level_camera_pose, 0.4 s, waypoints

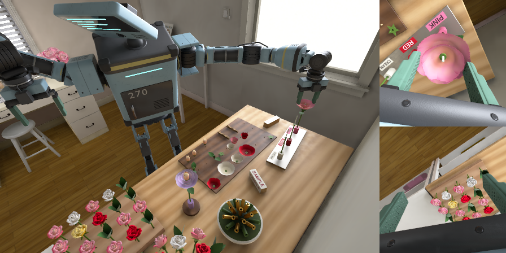R -531 348 533, 0 100 0, 93 0 37, 110. L 533 560 821, 0 100 0, 100 0 -2, 64. Base. Camera 780, -6 63 77, 100 9 0
R367587383500600500593500537110 L633640455500600500600500498064 B500500500

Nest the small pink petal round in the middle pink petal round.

L633638455500600499600500498071
